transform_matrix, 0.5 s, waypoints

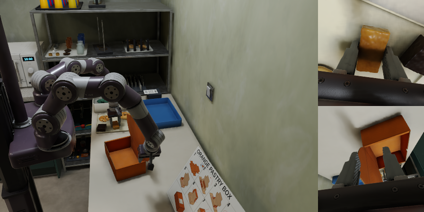R 436 -237 1002, 0 50 -87, -99 15 9, 44. L 450 386 822, 0 0 -100, -100 9 0, 46. Base. Camera 98 -1112 1803, 37 80 -48, 91 -41 2
right matrix: -0.169 -0.986 -0.001 0.436 -0.853 0.146 0.501 -0.237 -0.493 0.085 -0.866 1.002; gripper: 0.044
left matrix: -0.091 -0.996 -0.005 0.450 -0.996 0.091 -0.004 0.386 0.005 0.005 -1.000 0.822; gripper: 0.046
base: 0.000 0.000 0.000

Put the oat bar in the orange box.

right matrix: -0.169 -0.986 -0.001 0.435 -0.853 0.146 0.501 -0.237 -0.493 0.086 -0.866 1.002
left matrix: -0.091 -0.996 -0.006 0.451 -0.996 0.091 -0.004 0.386 0.005 0.006 -1.000 0.839; gripper: 0.043
